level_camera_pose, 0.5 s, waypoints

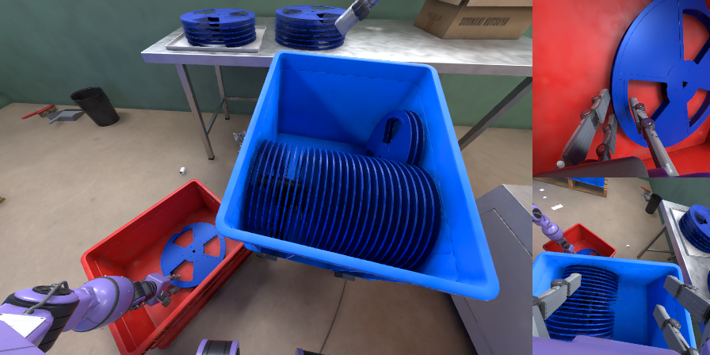R 131 61 407, -59 76 28, 31 -11 95, 128. L -440 969 142, 10 95 31, 35 -32 88, 33. Camera 1003, 0 78 63, 100 0 0
R533515352441576528531489595128 L390742285510595531535468588033

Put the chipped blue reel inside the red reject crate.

L390740285510594531535467588057
